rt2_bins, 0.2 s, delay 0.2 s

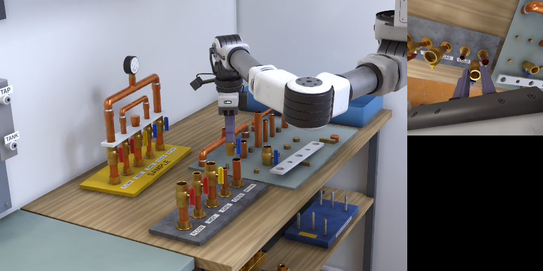R 623 138 164, 0 -1 -100, 43 -91 1, 21. Base. Camera -157 1541 756, 49 -80 -34, -86 -51 -4

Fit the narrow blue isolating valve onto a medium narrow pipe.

0 128 132 125 128 128 128 255 128 128 128
